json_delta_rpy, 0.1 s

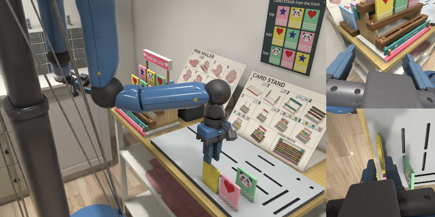R 299 -432 138, 0 0 -100, 99 -10 0, 22. L 304 376 119, 65 -71 -25, -76 -62 -19, 94. Base. Camera -253 -914 666, 54 72 -44, 80 -61 -1

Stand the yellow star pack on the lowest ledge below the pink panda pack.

{"right": {"position": {"x": 0.2, "y": -0.3, "z": -0.6}}}
